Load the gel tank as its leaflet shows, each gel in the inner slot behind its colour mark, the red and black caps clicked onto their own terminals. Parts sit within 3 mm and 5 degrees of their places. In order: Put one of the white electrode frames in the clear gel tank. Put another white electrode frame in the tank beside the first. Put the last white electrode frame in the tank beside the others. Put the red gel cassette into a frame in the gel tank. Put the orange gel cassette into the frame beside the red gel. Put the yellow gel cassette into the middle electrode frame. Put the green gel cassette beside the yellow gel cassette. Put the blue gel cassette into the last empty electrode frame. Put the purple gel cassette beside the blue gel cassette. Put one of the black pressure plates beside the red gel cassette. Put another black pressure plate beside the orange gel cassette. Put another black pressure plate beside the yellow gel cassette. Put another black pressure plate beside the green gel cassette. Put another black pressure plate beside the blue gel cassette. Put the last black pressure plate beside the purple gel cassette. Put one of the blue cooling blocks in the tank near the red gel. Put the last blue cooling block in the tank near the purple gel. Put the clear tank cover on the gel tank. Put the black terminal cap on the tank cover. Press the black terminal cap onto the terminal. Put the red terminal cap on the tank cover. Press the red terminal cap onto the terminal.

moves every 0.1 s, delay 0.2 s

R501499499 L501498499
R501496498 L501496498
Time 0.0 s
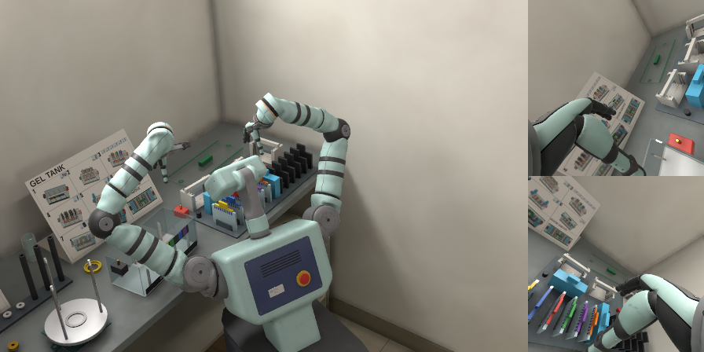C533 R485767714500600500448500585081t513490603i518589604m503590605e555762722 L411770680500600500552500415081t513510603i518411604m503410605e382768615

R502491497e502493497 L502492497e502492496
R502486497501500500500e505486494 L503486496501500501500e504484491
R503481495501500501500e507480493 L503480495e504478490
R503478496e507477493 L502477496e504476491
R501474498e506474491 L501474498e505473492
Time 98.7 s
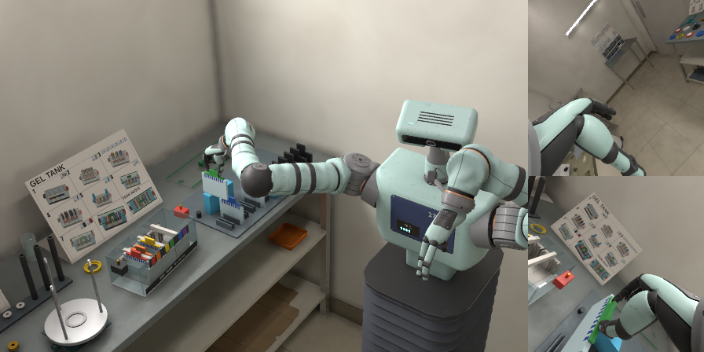C533 R452778696493600505418491556020t513516604i513560605m506537554e492735613 L581714499500600500562500578081t513510603i518411604m503410605e663702512

R460492465499498501500
R461492465500498501500
R461492465500497501500
R461492465
R461492466500498501500
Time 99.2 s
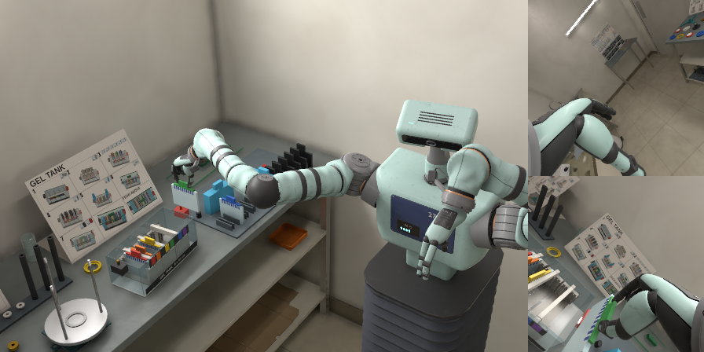C533 R428775673493600505415491552020t513516604i513560605m506537553e496738603 L581714499500600500562500578081t513510603i518411604m503410605e663702512

R463494468500498501500
R468498472500498500500
R478508480
R488516490499499501500
R496516496
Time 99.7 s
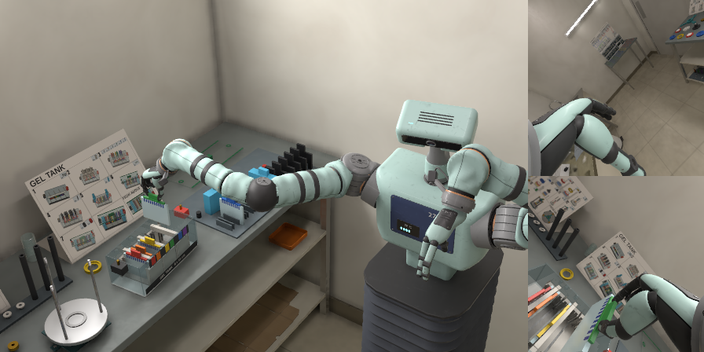C533 R408773654493600505414492550020t513516604i513560605m506537553e494741604 L581714499500600500562500578081t513510603i518411604m503410605e663702512

R500511500
R502505501
hold
hold
R502502501
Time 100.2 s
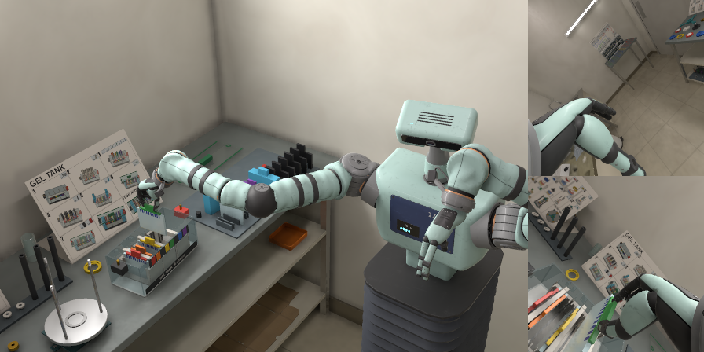C533 R406780652493600504413491549020t513516604i513560605m506537553e494746605 L581713499500600500562500578081t513510603i518411604m503410605e663702512

R502506502499500499500
R501511501
R501516501
R502517501
R502515500
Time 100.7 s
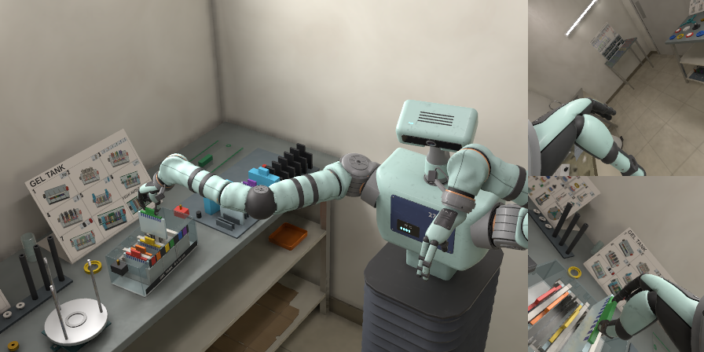C533 R406784652494600503413493549020t513516604i513560605m506537553e493748605 L581714499500600500562500578081t513510603i518411604m503410605e663702512

R501510500
R502506500e499502500
R502505500
R502504501
R501502501
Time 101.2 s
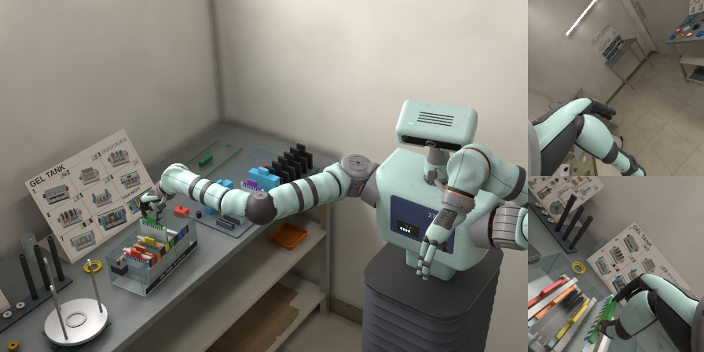C533 R406792652494600503413493549020t513516604i513560605m506537553e493752605 L581714499500600500562500578081t513510603i518411604m503410605e663702512

hold
hold
hold
R502506500
R502516499500501500500
R501522500
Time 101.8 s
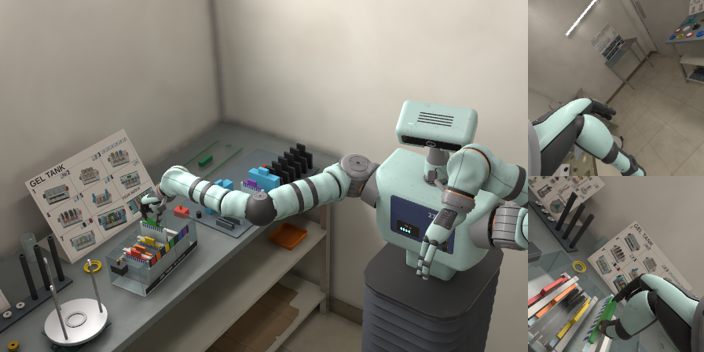C533 R406794653494600503413493549020t513516604i513560605m506537553e493753605 L581714499500600500562500578081t513510603i518411604m503410605e663702512

R501523501
R501519500
R502513500t500509499i501492499m500500499
R502506501t500503500i500497500m500500499
R502501500t500499500i500501500m500500501
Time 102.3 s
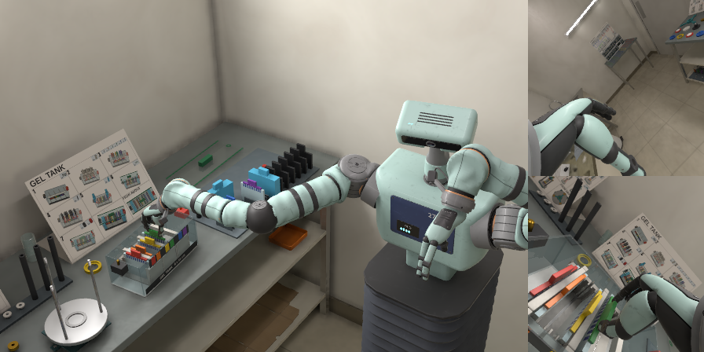C533 R406806652494600503414493550020t513516604i513560605m506537553e493760605 L581714499500600500562500578081t513510603i518411604m503410605e663702512

Rt500498500m500500501
Rt500498500i500502500
Rt500498500i500502500
Rt500496500i500504500
Rt500498500i500504500m500500502
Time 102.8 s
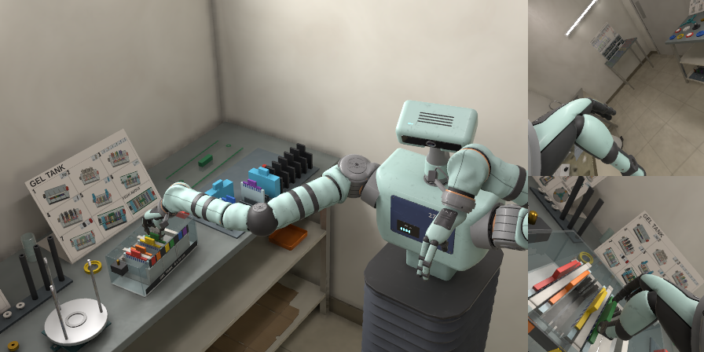C533 R406808652494600504414493550023t513514605i512562605m506537554e494762605 L581714499500600500562500578081t513510603i518411604m503410605e663702512

Rm500499505
Rm500500505
Rm500500505
R501492501m500500504
R501479501
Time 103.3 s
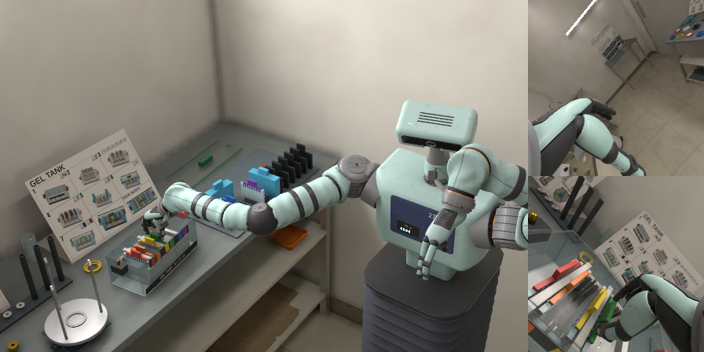C533 R406808652494600504414493550027t513512605i512566605m506537558e494762605 L581714499500600500562500578081t513510603i518411604m503410605e663702512

R508470505
R522470515500501500500
R533473524500502500500m500500501e504478491
R538476529500502500500
R540479531500502500500
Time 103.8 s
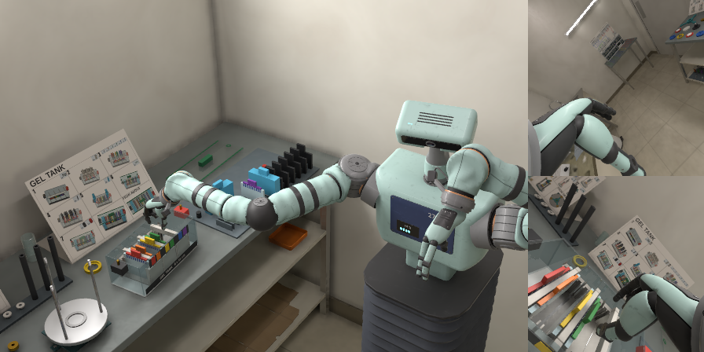C533 R410798656494600503414493550027t513512605i512567605m506537562e494755603 L581714499500600500562500578081t513510603i518411604m503410605e663702512

R540481532500502500500
R540481531501502499500
R541481531501502499500
R541481531500502500500
R541481531500502500500
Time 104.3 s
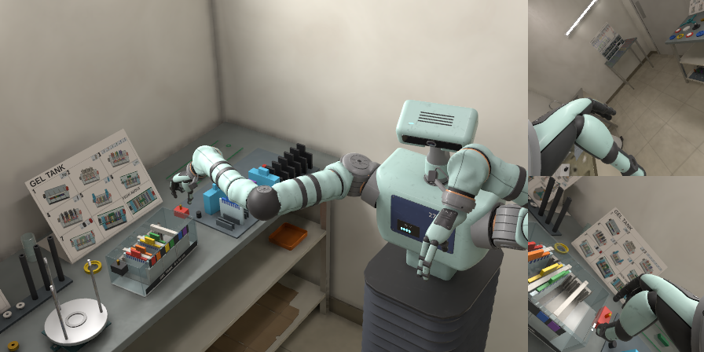C533 R430787673493600504416492553027t513512605i512567605m506537562e495745602 L581714499500600500562500578081t513510603i518411604m503410605e663702512

R541481532501503499500
R541481532
R539488530500502500500
R537504529500503500500
R530521523
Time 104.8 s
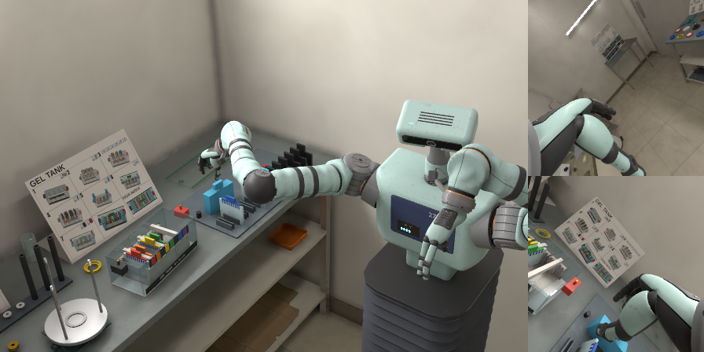C533 R452777691493600505418491557027t513512605i512567605m506537562e493736609 L581714499500600500562500578081t513510603i518411604m503410605e663702512

R517537513
R507543505
R502540501
R501532500
R502522500
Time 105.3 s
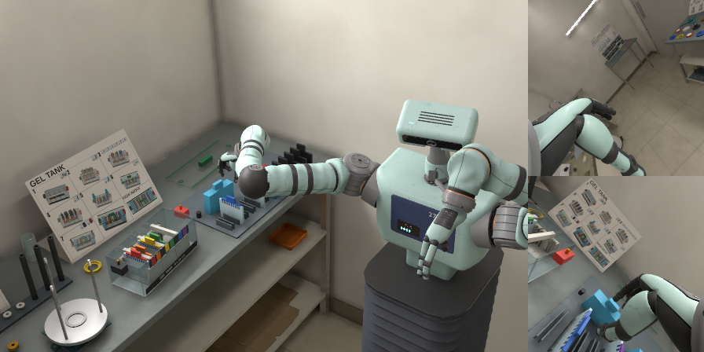C533 R464791701493600505419491559027t513512605i512567605m506537562e489740617 L581713499500600500562500578081t513510603i518411604m503410605e663702512

R502513501
R501505500
R501500500
hold
hold
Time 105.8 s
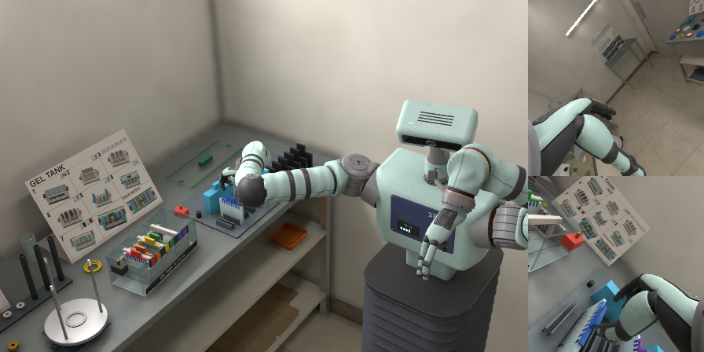C533 R464803702493600505419491559027t513512605i512567605m506537562e488747618 L581713499500600500562500578081t513510603i518411604m503410605e663702512

R501504500
R501510500
R501511501
R501510501t500503500i500497500
R501507500t500505500i500495500
R501503500t500505500i500495500
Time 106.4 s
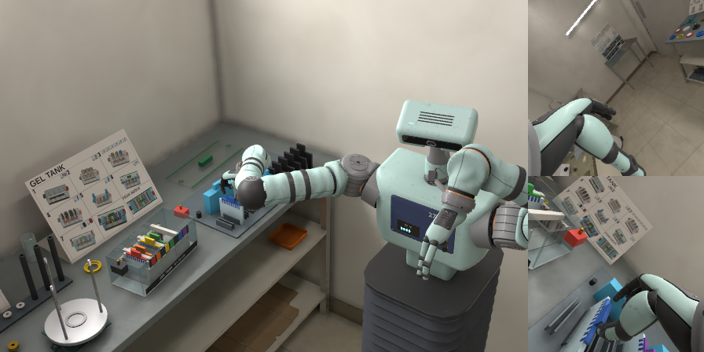C533 R464807701493600505419492559027t513512605i512567605m506537562e488749618 L581714499500600500562500578081t513510603i518411604m503410605e663702512

Rt500505500i500495500
Rt500501500i500494500
Rt500503499i501496499
Rt500507498i501492498m500500498
R501496500t501512498i502490498m500500497
R501486500
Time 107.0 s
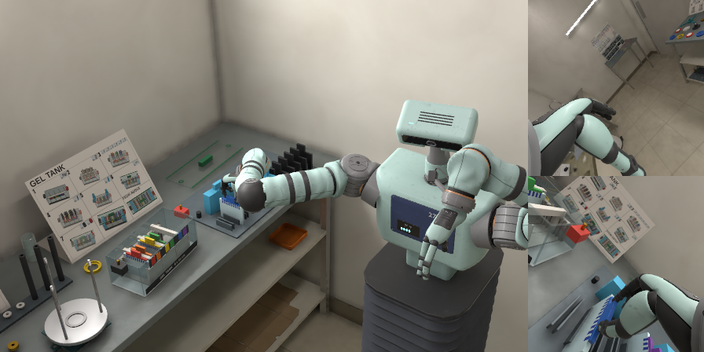C533 R464809702493600505419492559021t513515605i512561606m506537562e488751618 L581714499500600500562500578081t513510603i518411604m503410605e663702512

R501473500t501512498i501490498m500500497
R499460498i501489498m500500497
R494453494
R484454488m500500497
R475459482500499500500
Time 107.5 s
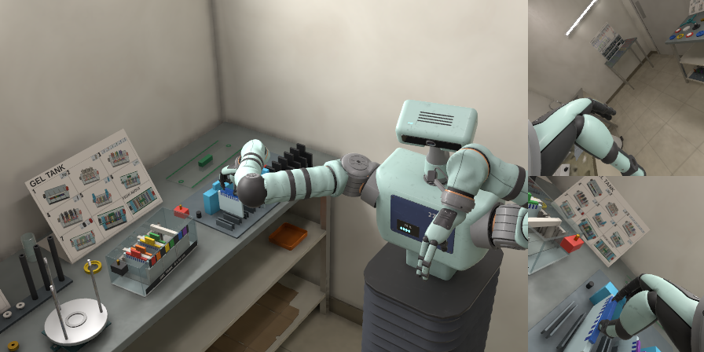C533 R463801701493600505419492559019t513517604i513561605m506537559e488745617 L581714499500600500562500578081t513510603i518411604m503410605e663702512

R467468477500497500500
R462477474500497501500m500500498
R460482472500497501500
R459484471500497500500
R459484472500497501500m500501498
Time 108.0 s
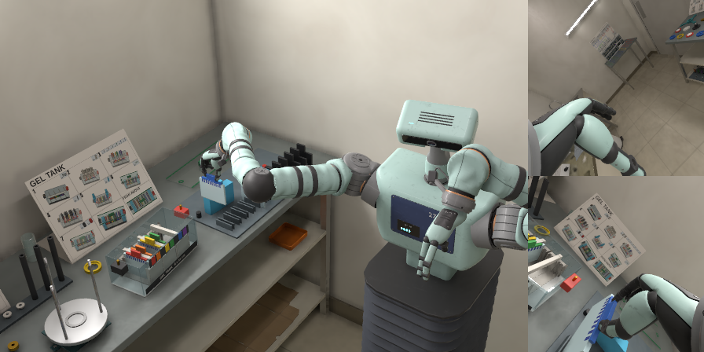C533 R448779690493600505418492556019t513517604i513561605m506537555e493737608 L581714499500600500562500578081t513510603i518411604m503410605e663702512

R460484472500497501500
R460484471500497501500
R461486472500497501500
R464495474500497501500
R470506479500497501500
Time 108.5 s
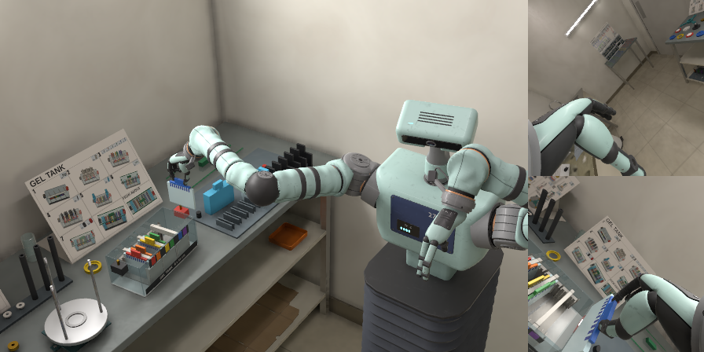C533 R427772674493600505415492552020t513517604i513561605m506538553e495736605 L581714499500600500562500578081t513510603i518411604m503410605e663702512

R481516487
R492522495
R499519499
R502512501
R502505501
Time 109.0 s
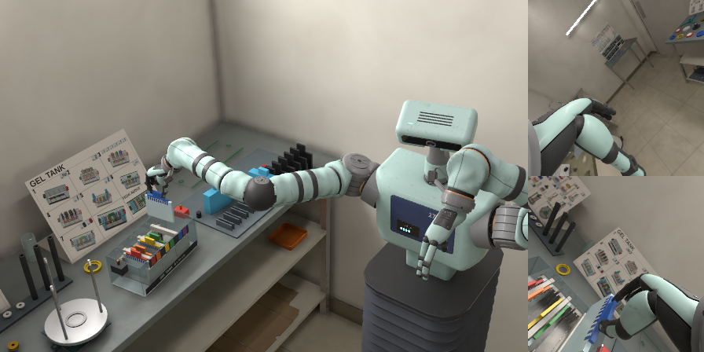C533 R411777662493600505413491549020t513517604i513561605m506538552e493742606 L581714499500600500562500578081t513510603i518411604m503410605e663702512

hold
hold
R502502500499501500500
R502506500499501499500
R502512500e500505499
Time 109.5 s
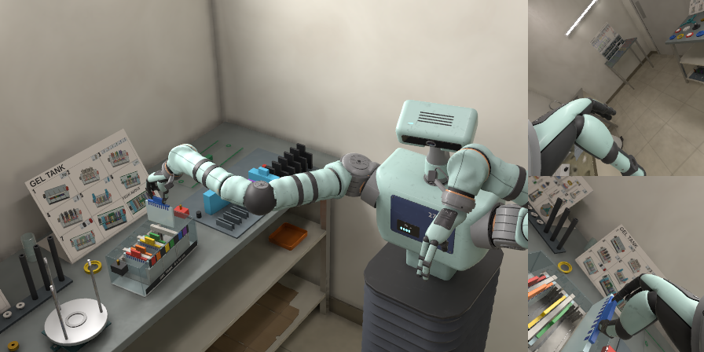C533 R411780662492600505413491549020t513517604i513561605m506538552e493745606 L581714499500600500562500578081t513510603i518411604m503410605e663702512

R502516500e500508499
R502516500e500510499
R502515501t502511498
R501511501
R501506500
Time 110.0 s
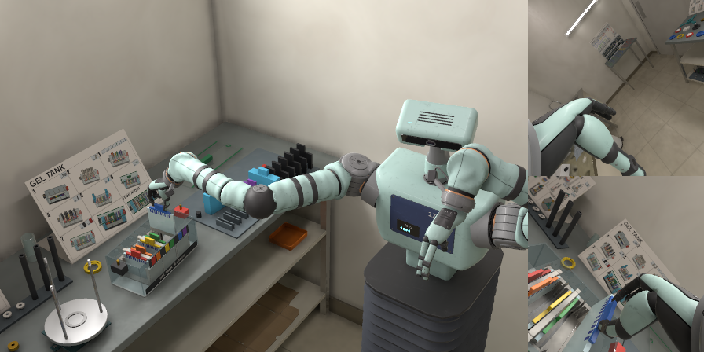C533 R411788662493600504413492549020t513517604i513561605m506538552e493748606 L581713499500600500562500578081t513510603i518411604m503410605e663701512

R502505500
R502504500
R501502500
R501501500
hold
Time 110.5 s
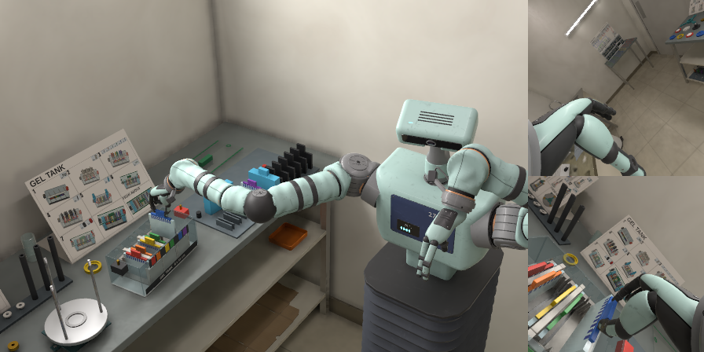C533 R411793662493600504413492550019t514517604i513561606m506538552e493751606 L581714499500600500562500578081t513510603i518411604m503410605e663701512

hold
R501496500
R501492500t500509499i501488497
R501490501
R501490501
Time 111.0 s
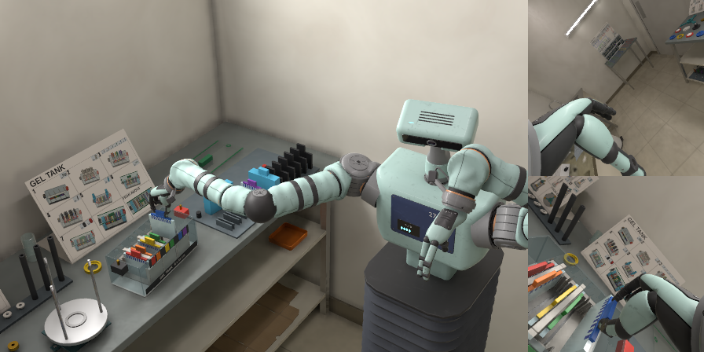C533 R412793662494600504413493549019t514518604i513561606m506538552e493751606 L581714499500600500562500578081t513510603i518411604m503410605e663701512

hold
Rt500512498i501490498
hold
hold
R502498500499498500500
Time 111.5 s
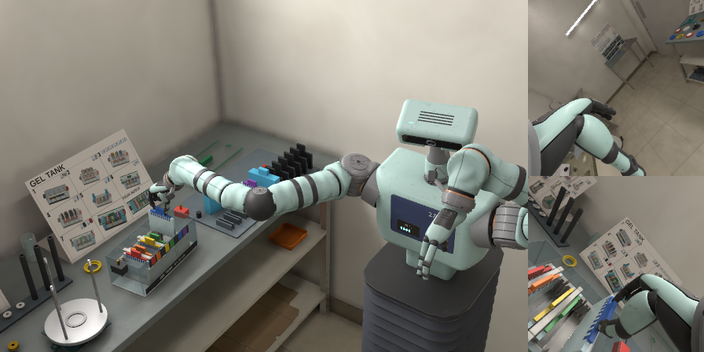C533 R411790662493600504413492549020t514516605i513560605m506538552e493750606 L581714499500600500562500578081t513510603i518411604m503410605e663701512

R502497500499496499500
hold
R501498501
hold
hold
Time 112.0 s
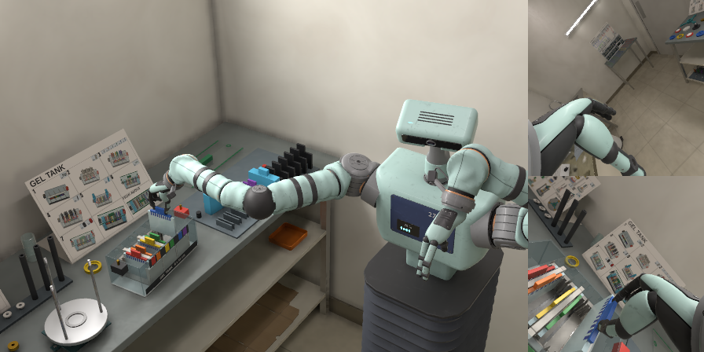C533 R411790662494600503412494546020t513516605i512560605m506538552e493749606 L581714499500600500562500578081t513510603i518411604m503410605e663701512

hold
hold
hold
R502501500
R502505500
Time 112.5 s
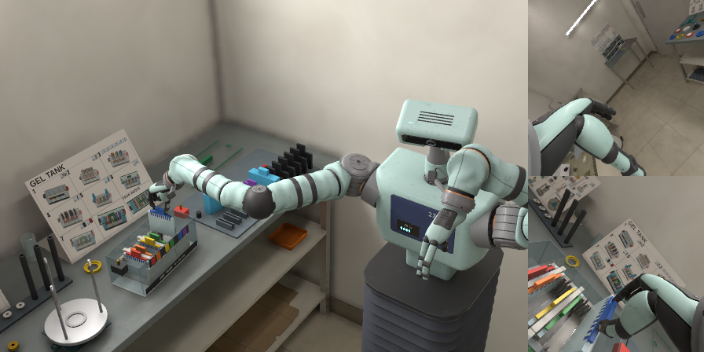C533 R411790662494600503412494546020t513516605i512560605m506538552e492749607 L581714499500600500562500578081t513510603i518411604m503410605e663701512

R501507500
R501506500
hold
R502499500
hold
